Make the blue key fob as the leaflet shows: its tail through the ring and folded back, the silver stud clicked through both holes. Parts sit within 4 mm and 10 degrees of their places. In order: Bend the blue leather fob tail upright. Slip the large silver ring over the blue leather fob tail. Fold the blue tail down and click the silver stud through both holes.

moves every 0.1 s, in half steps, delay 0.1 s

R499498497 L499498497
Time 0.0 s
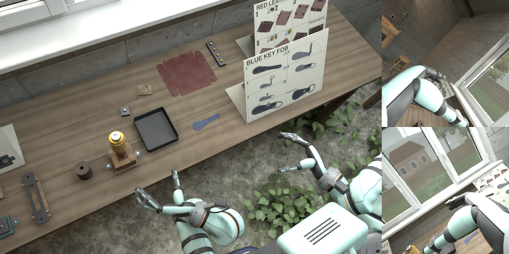C564 R576687324403519515515498599081t513490603i518589604m503590605e675692331 L496690303450494586587502550081t513510603i518411604m503411605e520762295

R500490496 L500490496
R502474492502500501500e504482493 L502472492502500501500e498482487
R503456490e507464488 L503456490e497470473
R504446489e508456486 L504446489e498462468
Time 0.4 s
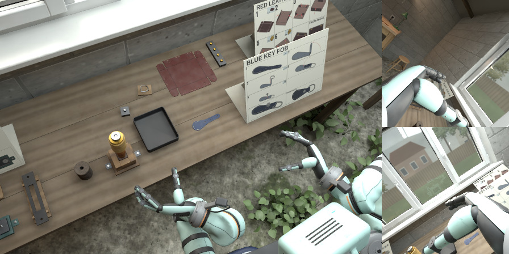C564 R576683323403519515515498599081t513490603i518589604m503590605e675691330 L496686303450493586587502550081t513510603i518411604m503411605e520760295

R502444492e507460488 L502444492e499460474
R498452499e506462490 L498452499e497464473
R498462503e505466491 L498462503e495474469
R498464503e507468492 L498464503e495472469
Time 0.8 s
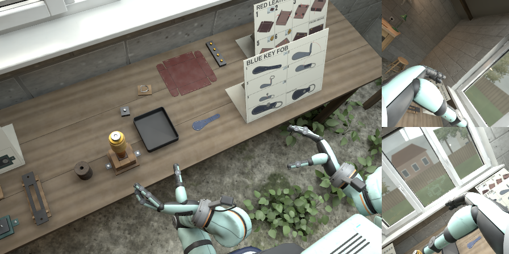C564 R577671322403519515515497599081t513490603i518589604m503590605e677680327 L496675302450493586586502550081t513510603i518411604m503411605e520750289

R498464503e505468491 L499466502e497474470
R499476502e505474496 L497476501e494484466
R499490502498500499500 L497490501498500499500e495496476
L499500502
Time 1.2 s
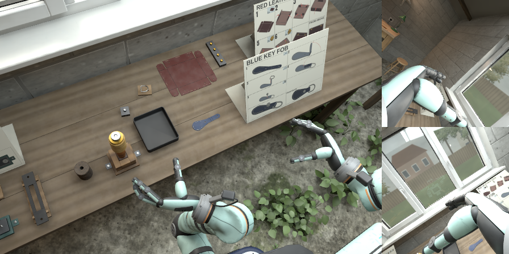C564 R576665323403519515515498599081t513490603i518589604m503590605e678673325 L496669303450493586586502550081t513510603i518411604m503411605e519744283

R499500502
hold
hold
hold
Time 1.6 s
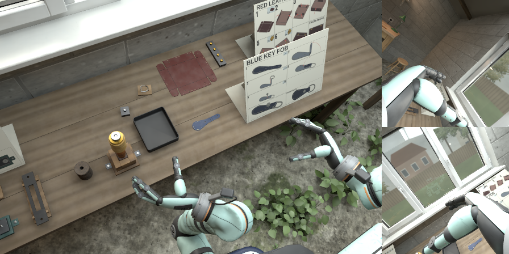C564 R576666324403520515515498599081t513490603i518589604m503590605e679673325 L496670304450495586586502550081t513510603i518411604m503411605e519744282

B506500504
B515501510
B526503517
B536504524
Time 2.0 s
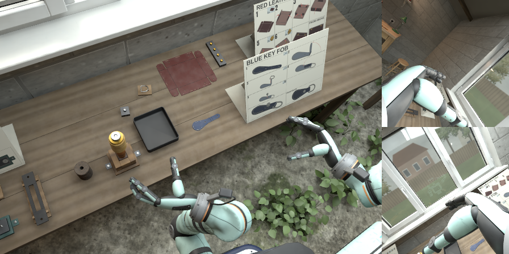C564 R573665326403519513513498599081t513490603i518589604m503590605e676673329 L493669304448494585585502552081t513510603i518411604m503411605e517744283

B546504529
B553504534
B557506538
B558507540
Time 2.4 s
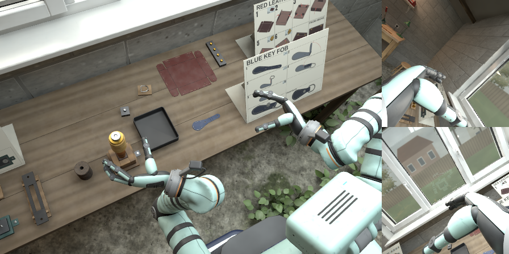C564 R553666344402519504504499600081t513490603i518589604m503590605e654670351 L475670314440495580580503560081t513510603i518411604m503411605e502744291

B557509541
R509504521 B556508540
B555507537
B550506533
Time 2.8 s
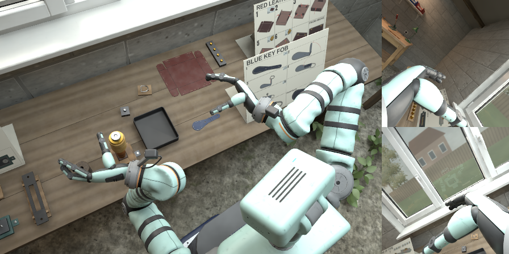C564 R524666355402519491491498600081t513490603i518589604m503590605e627673379 L451669316431494572572502570081t513510603i518411604m503411605e482744301

B543505529
B537506521
B527504515
B514503510
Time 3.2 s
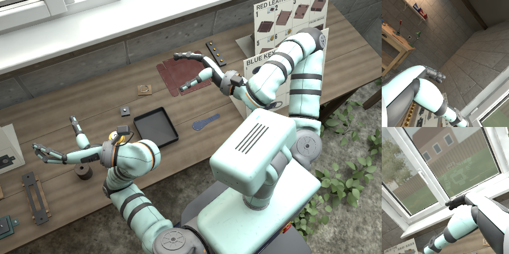C564 R506667369403519483483499599081t513490603i518589604m503590605e602671397 L436669323425495566566503575081t513510603i518411604m503411605e465743307

hold
hold
hold
hold
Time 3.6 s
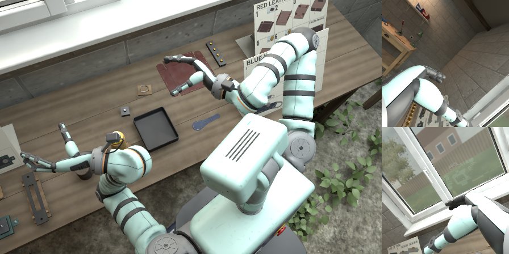C564 R503665365403519482482498598081t513490603i518589604m503590605e597670400 L433669319424494565565502576081t513510603i518411604m503411605e462743308

hold
hold
hold
hold
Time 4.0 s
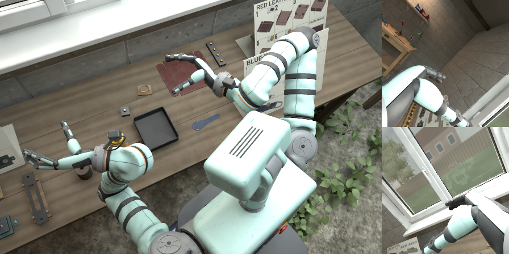C564 R502666366404520482482498598081t513490603i518589604m503590605e596671400 L433669320424494565565502576081t513510603i518411604m503411605e462744307

hold
hold
L499500496 E495504
E474518
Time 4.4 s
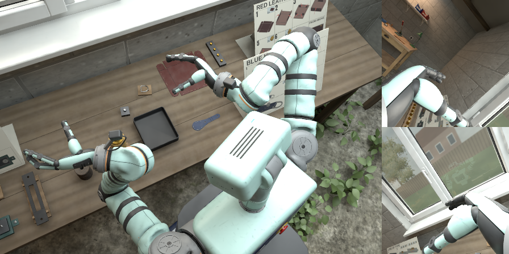C564 R503666366403519482482498598081t513490603i518589604m503590605e597671400 L434669320424494565565502576081t513510603i518411604m503411605e462744307

E442540
E411562
E392576
R501500496 E391576
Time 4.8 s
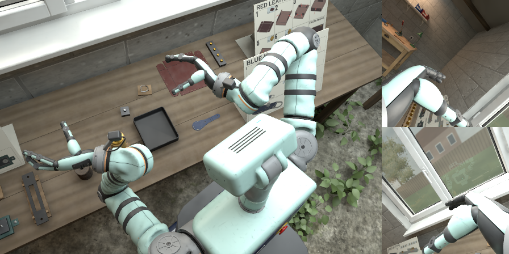C564 R503666366403519482482498598081t513490603i518589604m503590605e597670400 L433669320424494565565502576081t513510603i518411604m503411605e462744307

E409564
E441541
hold
hold
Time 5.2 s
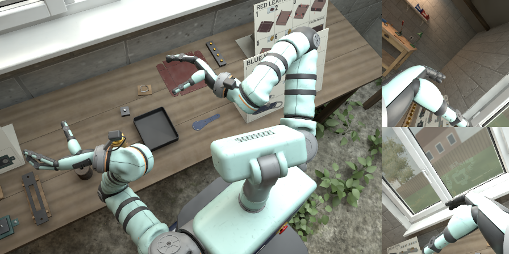C564 R503666366403519482482498598081t513490603i518589604m503590605e597671400 L434669320424494565565502576081t513510603i518411604m503411605e462744307

hold
hold
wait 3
R497500493
R496508491495496497500
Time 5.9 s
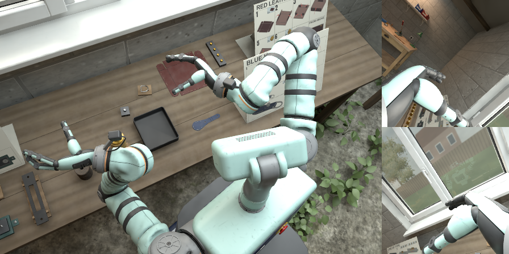C564 R503666366403519482482498598081t513490603i518589604m503590605e597671400 L434669320424494565565502576081t513510603i518411604m503411605e462744307

R493518484487492495500
R490530479479486491500e511538517
R489540473471482490500e517540518
R493546466464478488500e518548520
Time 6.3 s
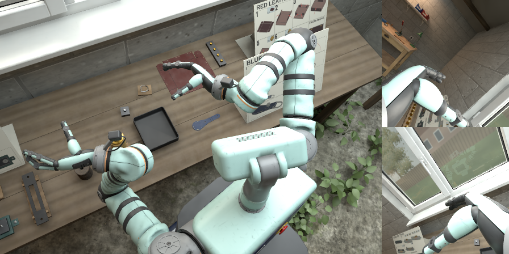C564 R502671363406521472474511596081t513490603i518589604m503590605e596673401 L433669320424494565565502576081t513510603i518411604m503411605e462744307

R495550458454474484500e518554522
R498550451444472484500e515564524
R504546444434470484500e517572524
R511538437422470483500e524572521
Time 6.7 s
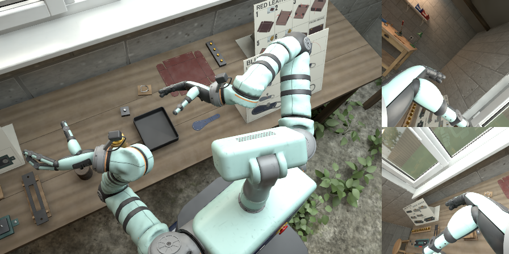C564 R502683353416516447460549578081t513490603i518589604m503590605e595681404 L434670320424494565565502576081t513510603i518411604m503411605e462744307

R518524434412470483500e525576518
R524506436401470483500e527584516
R528486447391472483500e530592513
R528464463381476483500e533596509
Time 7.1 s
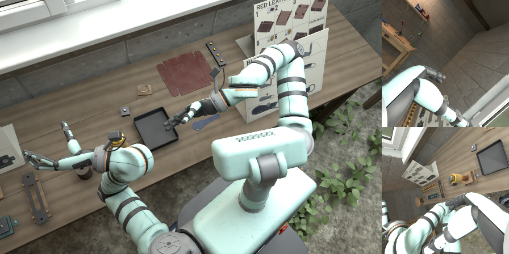C564 R507685340430481431459590516081t513490603i518589604m503590605e597694408 L434669320424494565565502576081t513510603i518411604m503411605e462744307

R527448487375482482500e536596504
R524438520369486480500e542598497
R521436556361490481500e545608491
R515446591357496480500e540616484
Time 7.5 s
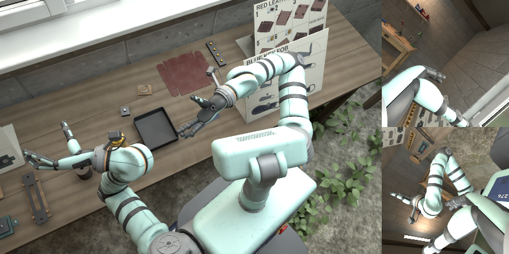C564 R514672343430438465477566428081t513490603i518589604m503590605e604709409 L433669320424494565565502576081t513510603i518411604m503411605e462744307

R511468623356500477500
R510496645356504477500
R511532658356510477500e548608459
R517568659358514478500
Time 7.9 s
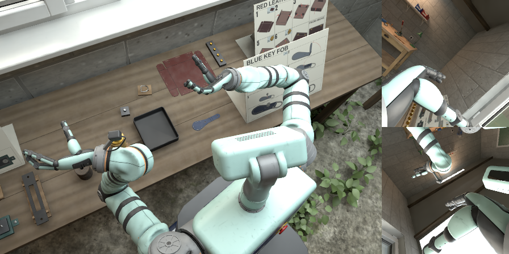C564 R516669375418454533479470407081t513490603i518589604m503590605e615726405 L433669320424494565565502576081t513510603i518411604m503411605e462744307

R527602649361516479500e554586448
R538628631368520478500e557572445
R545646604376522476500e557558445
R556656573385524475500e557544445
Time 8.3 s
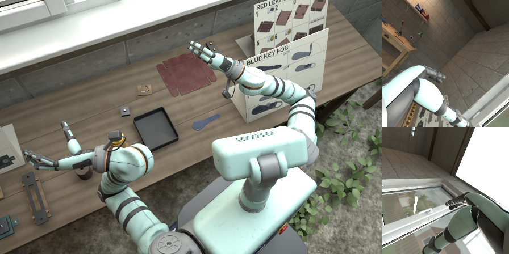C564 R522696408421522557459411478081t513490603i518589604m503590605e627742395 L434669320424494565565502576081t513510603i518411604m503411605e462744307

R564656546393524475500e555534444
R568646519401522475500e552522448
R572636497410522473500e547514451
R573618483422520473500e544508456
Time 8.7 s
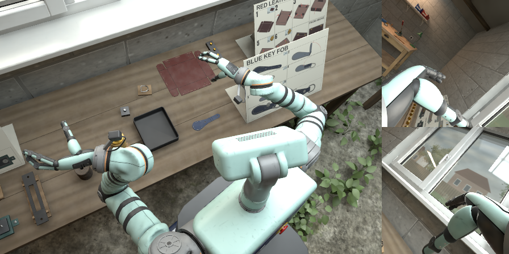C564 R537731417438573529446434552081t513490603i518589604m503590605e639750383 L434669320424494565565502576081t513510603i518411604m503411605e462744307

R569600472432518475500e539502461
R564584467442516475500e531500468
R559566465452512477500e526498473
R550550468461508481500e521496478
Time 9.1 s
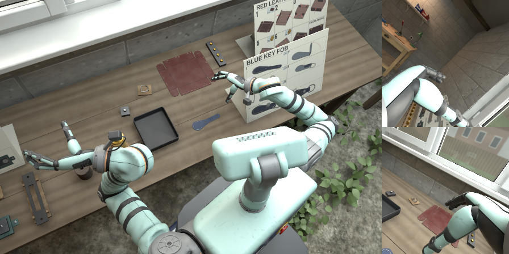C564 R553753410455589495446477581081t513490603i518589604m503590605e648752373 L434669320424494565565502576081t513510603i518411604m503411605e462744307

R539534471470506485500e514496484
R527522477480504490500e508498491
R515512485489502494500e502500498
Re497502503
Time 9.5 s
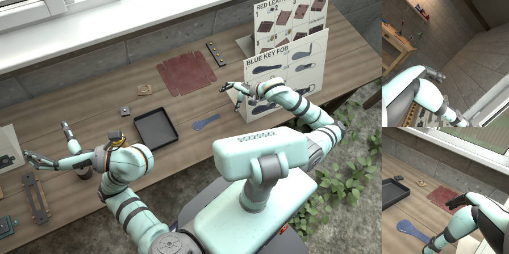C564 R561761405462590479449499586081t513490603i518589604m503590605e653751368 L434669320424494565565502576081t513510603i518411604m503411605e462744307

R501498496
hold
hold
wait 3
R499496494
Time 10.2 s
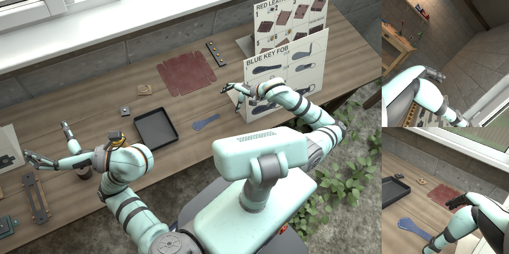C564 R561761405463590478449500586081t513490603i518589604m503590605e654750368 L434669320424494565565502576081t513510603i518411604m503411605e462744307

hold
hold
hold
L503500507496504501500
L508506547478518506500
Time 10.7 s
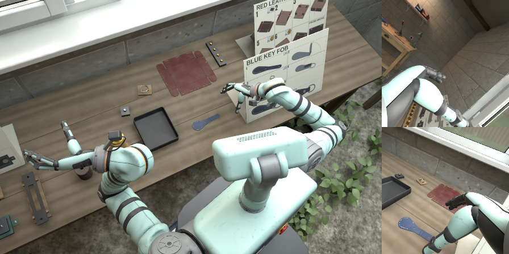C564 R561761404463590478449500586081t513490603i518589604m503590605e654750368 L434669320424494565565502576081t513510603i518411604m503411605e462744307

L524520609454540513500
L551550672429562518500
L589598715409586524500
L636656725398608525500e512536480
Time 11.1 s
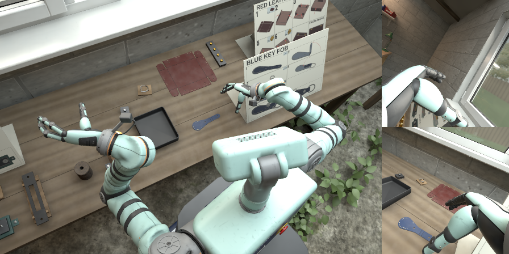C564 R561761404463591479449500586081t513490603i518589604m503590605e654750368 L440676345445514582582530550081t513510603i518411604m503410605e464747306

L683712697397624523500e511536478
L716750638404634516500
L729758567418636501500
L720738502432628483500e517532479
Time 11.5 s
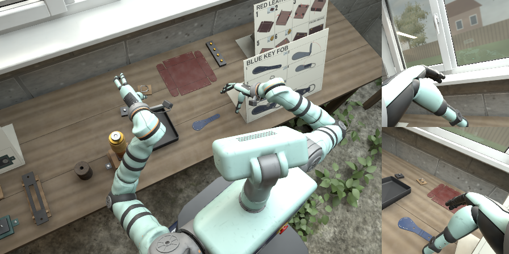C564 R561761404463590478449500586081t513490603i518589604m503590605e654750368 L479722388510573567570543443081t513510603i518411604m503410605e468757301

L694696455447610472500e516526483
L655648435460586465500e517522487
L613602438473560464500e516516493
L576564453483538472500e514508501
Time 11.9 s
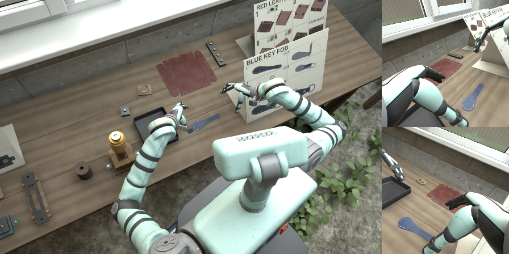C564 R561761404463590478449500586081t513490603i518589604m503590605e654750368 L524766382555583505505502400081t513510603i518411604m503410605e471765295

L538532473491520484500
L513510488
L501502494498502498500
hold
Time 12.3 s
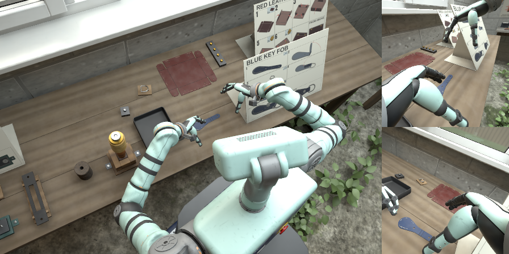C564 R561761404463590479449500586081t513490603i518589604m503590605e654750368 L535775376565575487487495401081t513510603i518411604m503410605e472767293

L499498496
hold
hold
L499496494
L500496492
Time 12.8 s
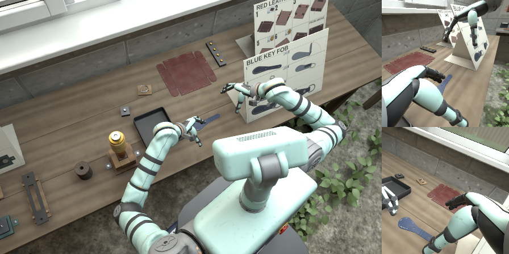C564 R561761404463590478449500586081t513490603i518589604m503590605e654750368 L535775375566574487486495401081t513510603i518411604m503410605e472767293

hold
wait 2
Lm500501500
Li499500500m500513500
Li497500500m500540488
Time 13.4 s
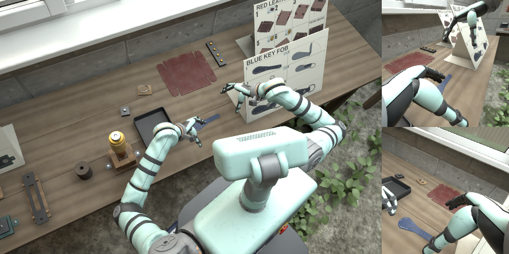C564 R561761404463590478449500586081t513490603i518589604m503590605e654750368 L535775375566574487486495401081t513510603i518411604m503411605e472767292

Li496500500m501547471
Li496500500m502537460
Lm502517468
hold
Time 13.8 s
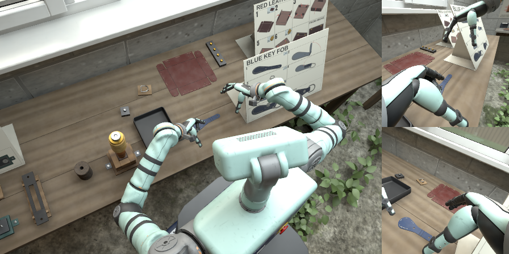C564 R561761404463590478449500586081t513490603i518589604m503590605e654750368 L535775375566574487486495401062t513510603i514411604m505461573e472767292

hold
hold
Rm500499500 Lm500500499
Ri498500500m500487500
Ri497500500m500460488
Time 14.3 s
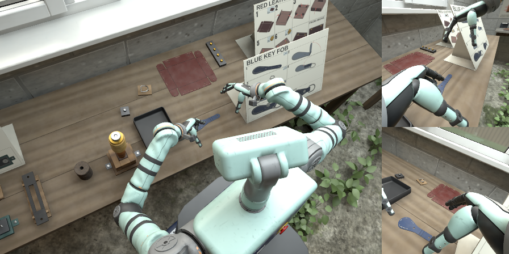C564 R561761404463590478449500586081t513490603i518589604m503589605e654750368 L535775375566574487486495401060t513511603i513412604m505463563e472767292

Ri496500500m501453471
Ri497500500m502463460
Ri498500500m502483468
hold
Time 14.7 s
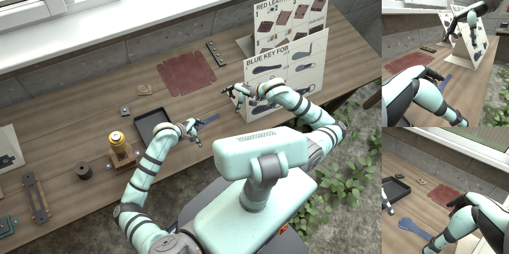C564 R561761404463590478449500586062t513490603i514589604m505539573e654750368 L535775375566574487486495401060t513511603i513412604m505463562e472767292

hold
hold
R497512497501502494500t500505501i500495501m500500499 L498508502t500495501i500506501e504492517
R492530498504502489500t500509500i499490499 L496518509t500491500i500511495e502488519
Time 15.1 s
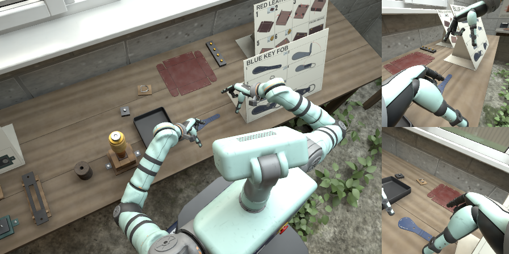C564 R561761404464591479449500586060t513490603i513589604m505537563e654750368 L535775375566574487486495401060t513510603i513412604m505463562e472767292

R489550502510500484500t500512495i500489496 L494526517t500488496i500512492e499484522
R485564505512500480500t500513489i500488489 L493534521t500487489i500509489e498480526
R483576504513500476500t500512487i500489488 L490544527t500488487i500507489e504482528
R483582504516500473500t500511490i500490491 L489548530i500503494e518490528
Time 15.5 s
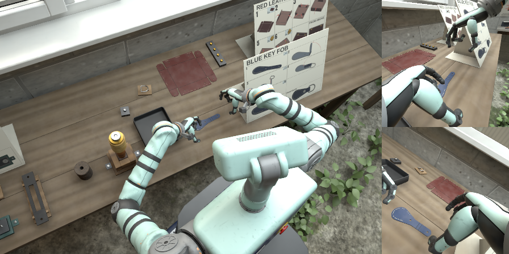C564 R559774406476596486449500586037t513505598i513573598m505537562e650754369 L533782380566574486486494401037t513495598i513427597m505463562e470765294

R485578505516500475500t501511495i501490496 L490544527i500504496e529498527
R487568503513500478500t500502500i500499499 L493536521t500498500i500503499e529498525
R490548500510500484500t501511497i502489496m500500498 L495526513t500490499i501511497m500500498e526496522
R492530498506500489500t500503500i500497500m499500500 L496516507t500499500i500500499m499500500e520494521
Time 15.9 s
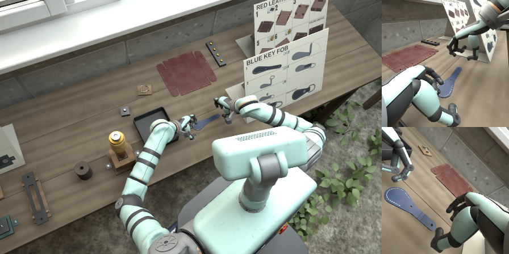C564 R556791408494600496449501586024t514514591i513564592m505537562e642762369 L531792386566574486486494401029t513490591i513433592m505463562e473764297

R495514497m500500501 L498508502t500501499i500498500m500500501
Ri500501501m500500501 Lm500500501
Rt500506498i501492497m500500499
R501498496t500500499i500501500m500500499 L501496496500500498500
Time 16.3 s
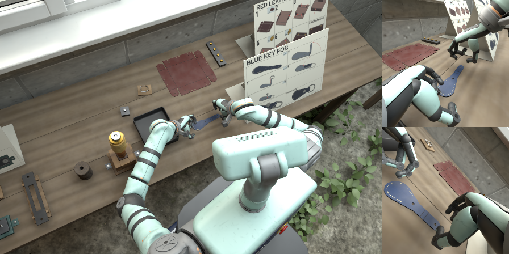C564 R556794408497600498449501586017t514518591i514560591m505537562e640765368 L531794387566574487486495401028t513488591i513433591m505463562e474764298

Rt500499500m500500501
Rm500500501
R498500498 L501500496
R495510495 L507508497
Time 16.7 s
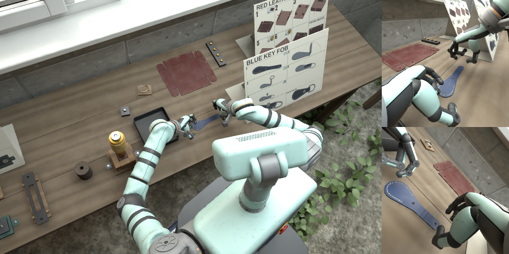C564 R556794408497600498449500586017t514519590i514561591m505537563e640764368 L531794387566574487486495401028t513489591i513433591m505463562e474765298

R491520494502502500500 L513516499502500502500
R491524494 L513520499
R493524494 L511522498
R497520495 L507520497
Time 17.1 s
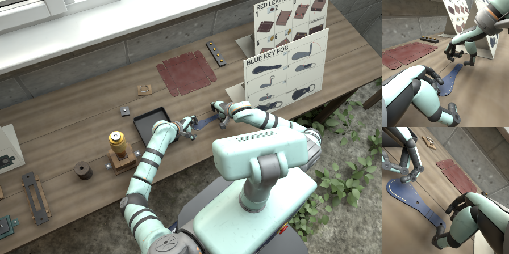C564 R554799408497600498450500587018t514518590i514561591m505537563e638767366 L533798388566574487486495401029t513489591i513433591m505463562e477766298

R499514496 L501514496
R499508496
L499502496
Li499499501
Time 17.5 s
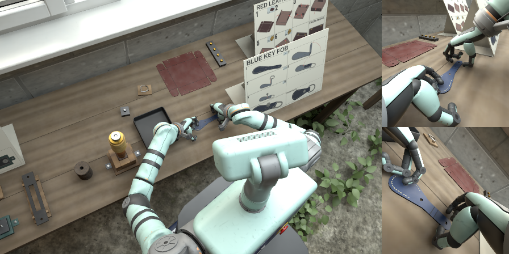C564 R554802408497600498450500587018t514518590i514561591m505537563e638768365 L534800388566574487486496401028t513489591i514433591m505463562e478766298

hold
Rt501503500i500498500
Rt501505500i500496500 Li498498501
hold
Ri500496501
Ri500496501
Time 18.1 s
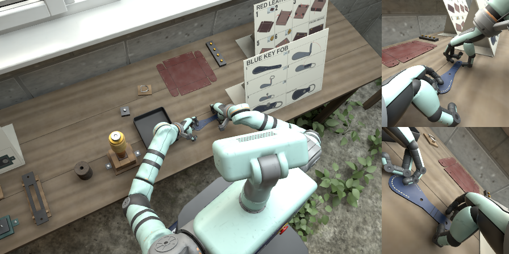C564 R554802408497600498450500587013t514522590i514558591m505537563e638768365 L534800388566574488486496401028t513489591i513433591m505463562e479766298

Rt500501500i500496500
Rt500502500i500495500 Li499497502
R501500496t500500501i501495500 Li498497502
Rt500498500
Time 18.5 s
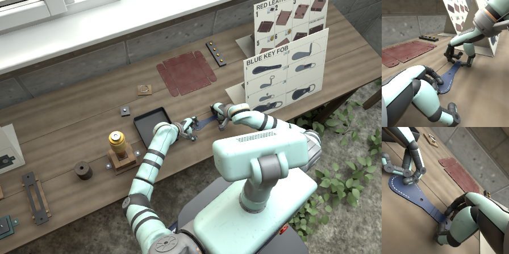C564 R554802408496600498450500587009t514524590i515554591m505537562e638768365 L534800388566574488486496401028t513489591i513433591m505463562e479766298

Rt500499500i500500501
Rt500502499i500498499m500500499
Rt500504499i500497499m500500497
R498500498500500498500t500504499 Li498496502
R498496498504500493500i500496499m500500497
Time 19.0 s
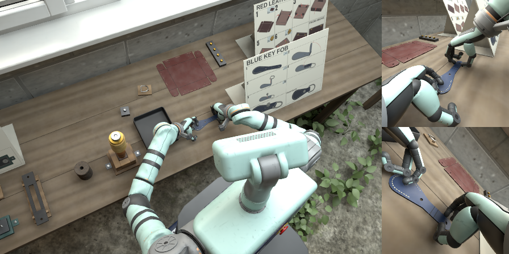C564 R554802408496600498450500587008t514524590i515552591m505537561e638768365 L534800388566574488486496401028t513489591i513433591m505463562e479766298

R497492497507498485500m500500497
R495486495510498480500t501504499i501496498
R493484494514500474500m500500497 Li498496501
R489482494516500473500
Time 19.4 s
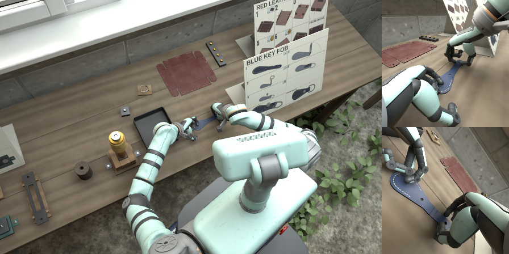C564 R554800408506600504449500586007t514524591i515552592m505537558e635769367 L534800388566574488486496401028t513489591i513433592m505463562e478766298

R488482491516500473500 Li498495501
R486484489516500471500m500501498
R484488488516500471500
R482490488514500472500
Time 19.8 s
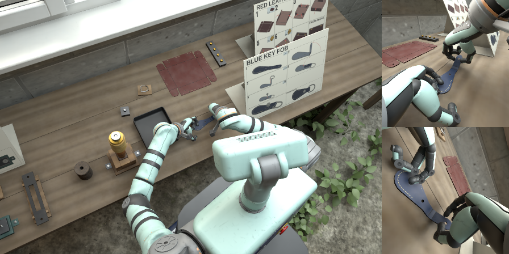C564 R553797407527595516450500586007t515524591i515552592m505537555e624774368 L534800388566574488486496401029t513489591i513432591m505463562e478766298

R484490488514500474500
R488492491513500478500t500504498i500497499
R491496492510500484500t500502499i500498500
R493498492t500500501i500500502m500499508
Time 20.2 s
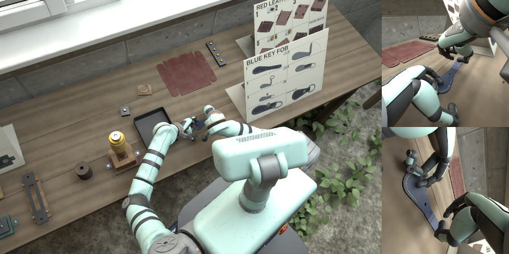C564 R550795406544586526450500586002t515528589i516548590m505538554e613778365 L534800388566574488486496401029t513489591i513432591m505463562e478766298

Rt500502502i500497502
Rt499503501
R500498498t499504500i500495500 L501498496500500500500
Rt500505500
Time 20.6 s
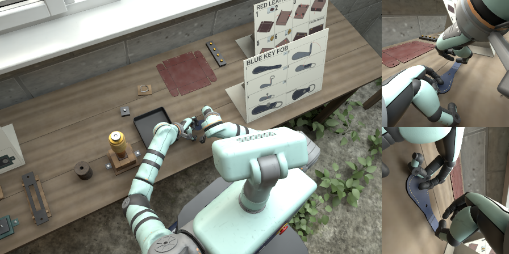C564 R550795405547584528450500586000t515530591i516546592m505536561e611779365 L534800388566574488486496401029t513489591i513432591m505463562e478766298

hold
Rt500504500
Rt500500499 Li499499500
Rt501502498i501496498m500500499
Rt500499499i500499499 Li499500500
Rt500493501i499508500m500500501
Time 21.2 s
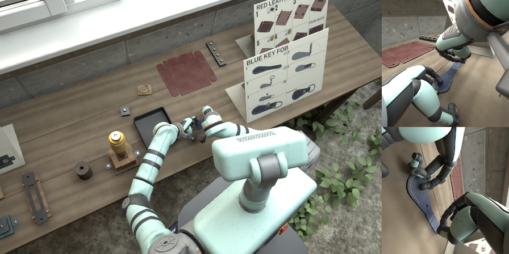C564 R550795405547584528450500586000t515534590i516543592m505536562e611779365 L534800388566574488486496401030t513489591i513430592m505463562e478767298

Rt499486501i498516500m500500501 Li499501500
Rt499486501i498516500
hold
Li499502500
